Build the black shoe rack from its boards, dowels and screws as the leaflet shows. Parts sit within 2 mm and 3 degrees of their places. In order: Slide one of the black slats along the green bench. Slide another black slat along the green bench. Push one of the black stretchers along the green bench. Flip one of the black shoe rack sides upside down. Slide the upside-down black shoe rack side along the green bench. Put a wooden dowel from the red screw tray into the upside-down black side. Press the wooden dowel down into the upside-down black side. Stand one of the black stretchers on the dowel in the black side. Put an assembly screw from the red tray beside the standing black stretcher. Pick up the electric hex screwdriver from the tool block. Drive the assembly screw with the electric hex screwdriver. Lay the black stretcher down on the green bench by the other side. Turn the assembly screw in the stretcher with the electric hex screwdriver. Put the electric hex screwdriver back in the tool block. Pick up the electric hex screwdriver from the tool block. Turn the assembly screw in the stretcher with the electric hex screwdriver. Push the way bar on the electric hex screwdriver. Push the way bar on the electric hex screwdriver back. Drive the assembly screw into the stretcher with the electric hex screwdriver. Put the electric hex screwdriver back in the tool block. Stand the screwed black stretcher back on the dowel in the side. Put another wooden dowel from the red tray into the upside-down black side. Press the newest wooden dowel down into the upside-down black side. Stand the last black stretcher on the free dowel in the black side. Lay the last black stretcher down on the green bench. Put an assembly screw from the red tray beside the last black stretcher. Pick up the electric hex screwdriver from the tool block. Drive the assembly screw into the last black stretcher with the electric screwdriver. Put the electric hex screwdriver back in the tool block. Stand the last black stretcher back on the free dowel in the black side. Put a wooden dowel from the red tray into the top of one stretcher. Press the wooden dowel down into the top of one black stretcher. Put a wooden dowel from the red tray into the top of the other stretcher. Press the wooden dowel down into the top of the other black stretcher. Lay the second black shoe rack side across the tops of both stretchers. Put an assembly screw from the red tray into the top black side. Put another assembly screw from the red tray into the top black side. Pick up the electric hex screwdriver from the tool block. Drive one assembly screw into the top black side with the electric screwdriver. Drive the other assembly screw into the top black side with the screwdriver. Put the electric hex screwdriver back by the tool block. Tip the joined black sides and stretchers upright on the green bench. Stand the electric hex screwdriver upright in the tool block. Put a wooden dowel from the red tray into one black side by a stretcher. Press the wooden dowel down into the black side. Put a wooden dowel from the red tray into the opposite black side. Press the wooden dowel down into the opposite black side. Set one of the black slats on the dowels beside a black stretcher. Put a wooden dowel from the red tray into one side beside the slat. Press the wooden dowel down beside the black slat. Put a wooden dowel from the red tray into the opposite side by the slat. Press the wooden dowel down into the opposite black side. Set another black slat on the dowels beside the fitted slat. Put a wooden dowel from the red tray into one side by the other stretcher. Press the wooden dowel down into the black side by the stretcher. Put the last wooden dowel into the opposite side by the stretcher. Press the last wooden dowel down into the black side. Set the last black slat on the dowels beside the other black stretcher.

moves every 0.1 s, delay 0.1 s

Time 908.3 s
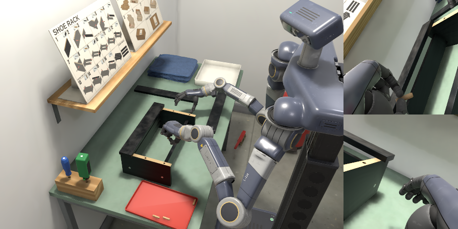C537 R521750586453586479412457519080t515499624i521595625m504595625r487594621l472596607e624732543 L499722493455588515540535415000t517463606i519446608m507455563r490457556l479458551e551707390

L505500535495511515500e481499521
L505500535495511514500t500494497i501506496
L505501535496511514500t501493497i502507496
L505501535496512514500t501492496i502508495
